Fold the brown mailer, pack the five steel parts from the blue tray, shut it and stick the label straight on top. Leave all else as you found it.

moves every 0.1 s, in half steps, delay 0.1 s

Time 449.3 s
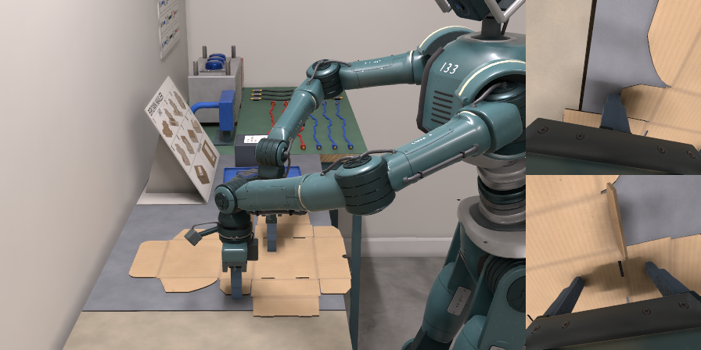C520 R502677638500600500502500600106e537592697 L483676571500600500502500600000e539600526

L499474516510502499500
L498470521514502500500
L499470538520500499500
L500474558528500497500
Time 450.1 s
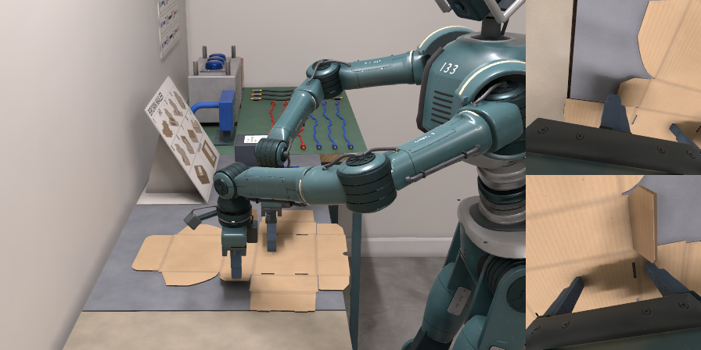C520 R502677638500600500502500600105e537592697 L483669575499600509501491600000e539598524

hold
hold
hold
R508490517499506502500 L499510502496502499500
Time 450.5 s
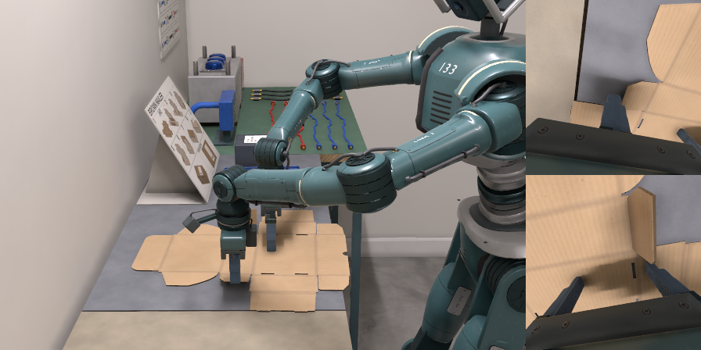C520 R501677639500600501502499600105e537592697 L482669575499600509501491600000e539598524

R513480531497510501500 L498520503491506499500
R509492526 L498526506491506499500
R503512509500502500500 L499522504491506499500
R500522500 L497514501
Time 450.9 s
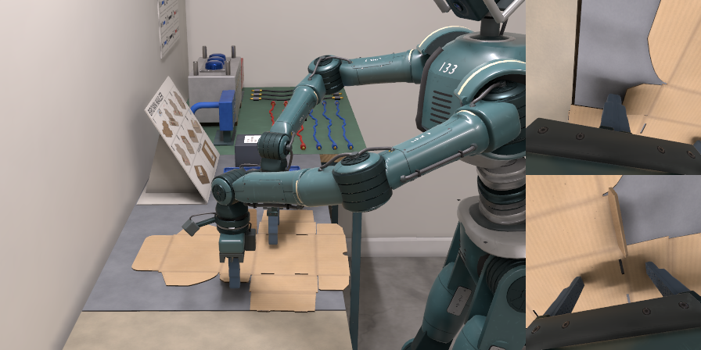C520 R503676643500600500506501600105e539591702 L482674576501600503505497600000e538600528

R499518497 L498506499497502501500
R501518498 L500502500
R501522498 L501502503
L499500509
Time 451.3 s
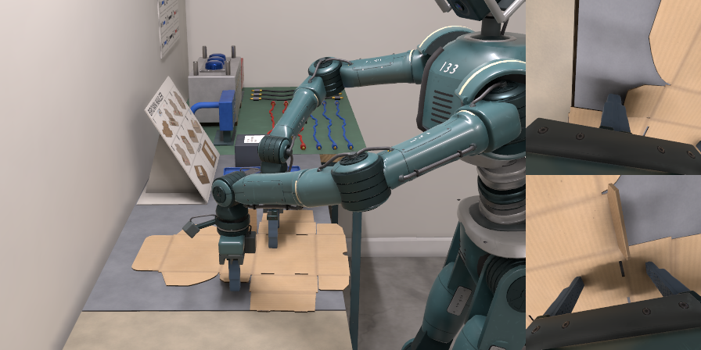C520 R503677643499600500506500600106e538592701 L482674576500600502506498600000e538600529

L498498518503500499500
L498490521507500500500
L500480522513500499500
L500474536520500499500
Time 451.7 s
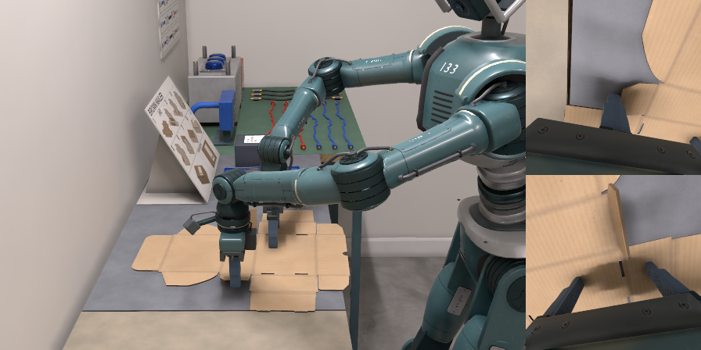C520 R503677643500600501506499600106e538592701 L482672579500600506506494600000e538599528

R501522498 L501474556526500498500
L502480576528500497500
L506490591528502497500
L503504582531500497500
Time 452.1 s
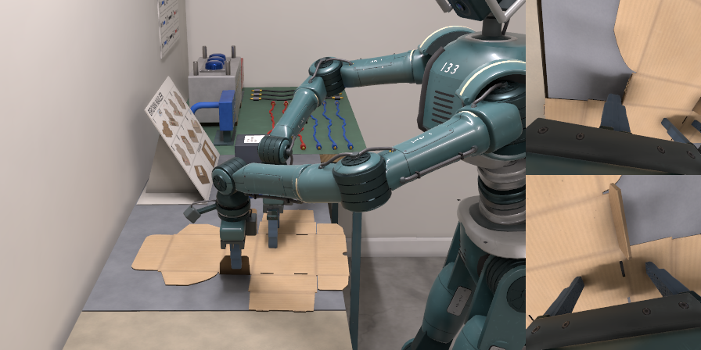C520 R503677643500600500507500600105e538592701 L483667592502597524506476597000e537600530

L503516574536500497500
L503534560527500499500
L501542544514500500500
L500534524506500499500
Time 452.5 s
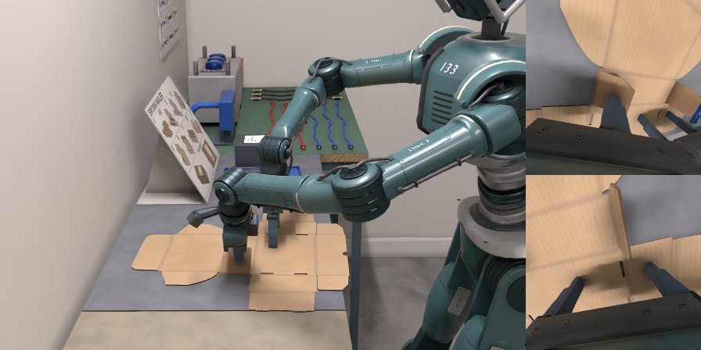C520 R503677643500600500507500600105e538592701 L484671604502591541506459591000e538606533

L499520509
L496510502
L497504501
L496476488493500500500
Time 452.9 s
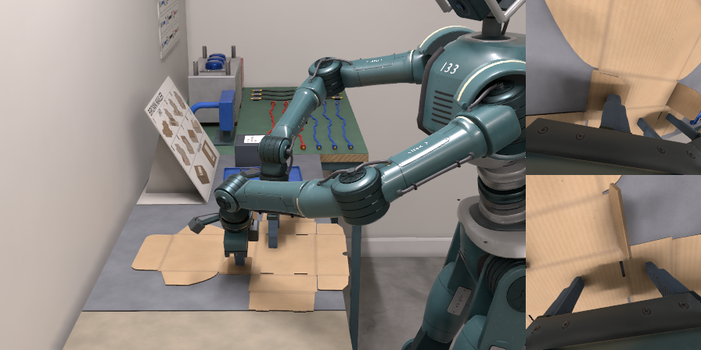C520 R503677643499600501507500600105e538592701 L484674606503591542506458590000e538608535

L496442473486500500500
L500420464478498504500
L515420467472498505500
L545438487472498510500
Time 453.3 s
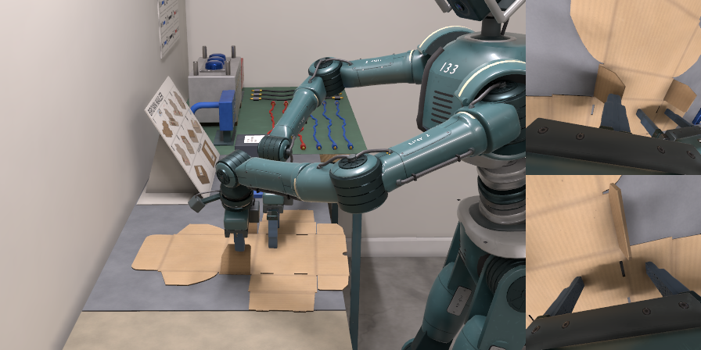C520 R503677643500600501507500600105e538592701 L486659600500596528506472596000e537598530

L572462507473498515500
L589482519478500519500
L590492520482500519500
L591506518488498518500
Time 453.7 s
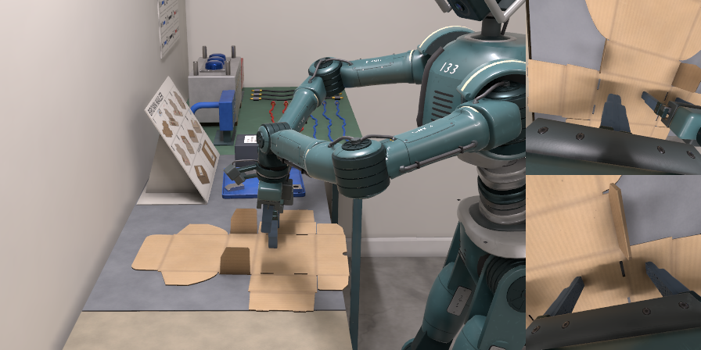C520 R503677643500600501507500600105e538592701 L501653602488598513507488599000e537593526

L591518518492498519500
L591526515495498518500
L591526515495498518500
L594526515496498517500
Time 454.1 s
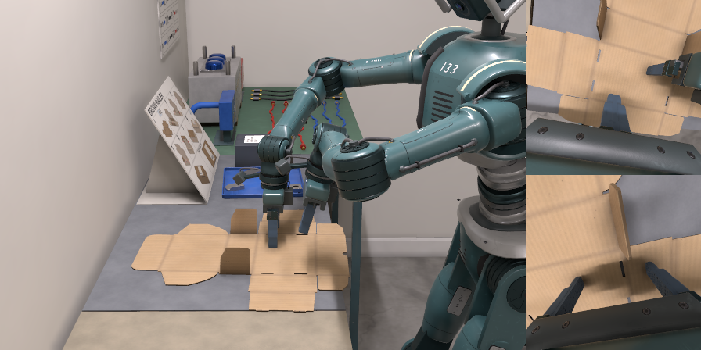C520 R503677643500600501507500600105e538592701 L524657606472596506507496600000e537596528

L594526515496498517500
L592526514496498517500
L585524514496498517500
L552516509498500511500
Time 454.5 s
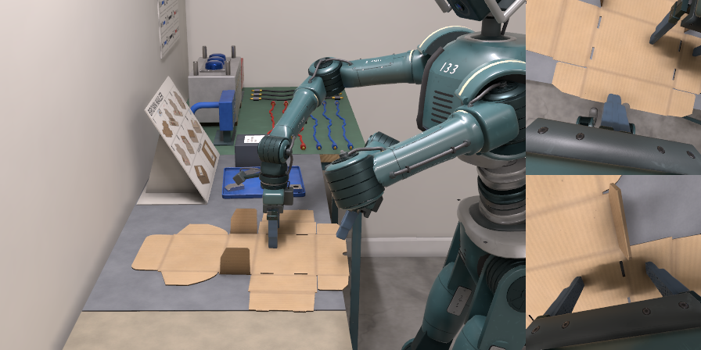C520 R503677643500600501507500600105e538592701 L544662609459591503506499600000e535604539

L517506504499500504500
hold
L497502501
hold
hold
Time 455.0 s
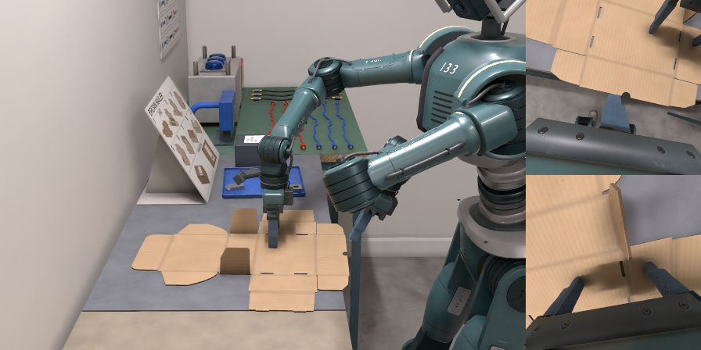C520 R503677643500600501507500600105e538592701 L547663610457590503506500600000e535606541

L496502499
L496504499
L496504499
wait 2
L508532503
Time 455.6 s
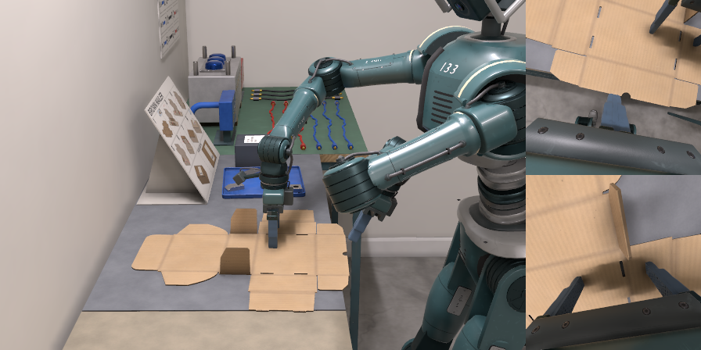C520 R503677643500600501507500600105e538592701 L546663609458590503506500600000e535606541

L518562505
L509568504
L493556503500502500500
L482548502
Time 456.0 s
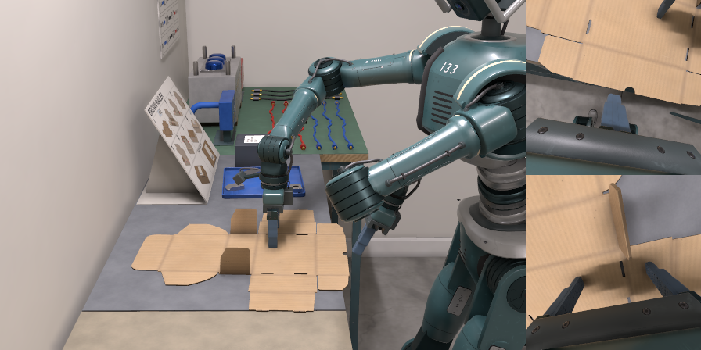C520 R503677643500600501507500600105e538592701 L548675610457590503506500600000e538612543

L477538502
L477512502
L477484502
L477464502
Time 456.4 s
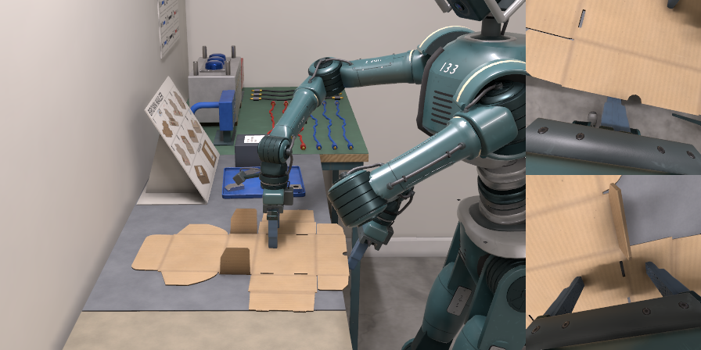C520 R503677643500600500507500600105e538592701 L545681610458591503507500600000e538613543

L472456503
L465452505
L456450504503500499500
L446458505509504497500
